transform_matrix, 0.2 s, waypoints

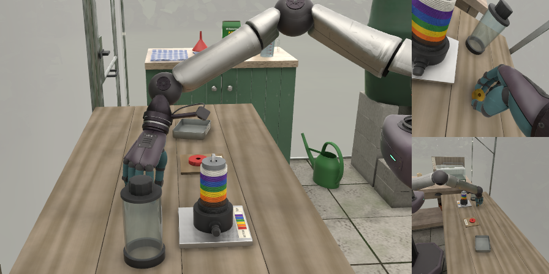R 659 137 33, -1 -1 -100, 22 98 -1, 22, tips 15 26 124, 22 63 126, 4 64 125, -13 58 122, -28 59 110. Base. Camera 424 1017 499, 13 -93 -35, -99 -13 0
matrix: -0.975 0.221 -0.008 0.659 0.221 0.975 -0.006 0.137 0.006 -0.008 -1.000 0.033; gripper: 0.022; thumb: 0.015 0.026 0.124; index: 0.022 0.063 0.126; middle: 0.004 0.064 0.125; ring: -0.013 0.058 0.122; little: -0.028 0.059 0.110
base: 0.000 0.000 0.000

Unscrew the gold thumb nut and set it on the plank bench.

matrix: -0.957 0.291 -0.001 0.658 0.291 0.957 0.003 0.138 0.002 0.003 -1.000 0.016; gripper: 0.008; thumb: 0.015 0.030 0.123; index: 0.021 0.060 0.125; middle: 0.004 0.063 0.125
base: 0.000 0.000 -0.001
